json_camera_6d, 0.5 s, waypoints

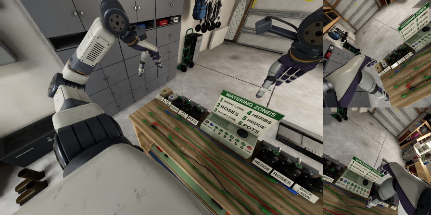R 354 -71 369, 0 68 73, 73 -50 47, 96, tips 15 -12 123, 21 106 124, 4 106 125, -13 107 122, -28 104 102. L -50 -177 499, 0 68 73, -73 50 -46, 96, tips 15 12 123, 21 -106 124, 4 -106 125, -13 -107 122, -28 -104 102. Base. Head 47 47. Camera 1530, 0 -68 -73
{"right": {"position": [0.354, -0.071, 0.369], "rotation": [-0.685, -0.533, 0.496, 0.728, -0.501, 0.468], "gripper": 0.096, "thumb": [0.015, -0.012, 0.123], "index": [0.021, 0.106, 0.124], "middle": [0.004, 0.106, 0.125], "ring": [-0.013, 0.107, 0.122], "little": [-0.028, 0.104, 0.102]}, "left": {"position": [-0.050, -0.177, 0.499], "rotation": [0.685, 0.533, -0.496, -0.728, 0.503, -0.465], "gripper": 0.096, "thumb": [0.015, 0.012, 0.123], "index": [0.021, -0.106, 0.124], "middle": [0.004, -0.106, 0.125], "ring": [-0.013, -0.107, 0.122], "little": [-0.028, -0.104, 0.102]}, "base": [0.000, 0.000, 0.000], "head": [0.816, 0.822]}

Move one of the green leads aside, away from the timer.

{"right": {"position": [0.352, -0.071, 0.369], "rotation": [-0.686, -0.533, 0.496, 0.728, -0.502, 0.467], "gripper": 0.096, "thumb": [0.015, -0.012, 0.123], "index": [0.021, 0.106, 0.124], "middle": [0.004, 0.106, 0.125], "ring": [-0.013, 0.107, 0.122], "little": [-0.028, 0.104, 0.102]}, "left": {"position": [-0.052, -0.177, 0.500], "rotation": [0.685, 0.533, -0.496, -0.728, 0.502, -0.466], "gripper": 0.096, "thumb": [0.015, 0.012, 0.123], "index": [0.021, -0.106, 0.124], "middle": [0.004, -0.106, 0.125], "ring": [-0.013, -0.107, 0.122], "little": [-0.028, -0.104, 0.102]}, "base": [0.002, -0.026, 0.075], "head": [0.816, 0.822]}
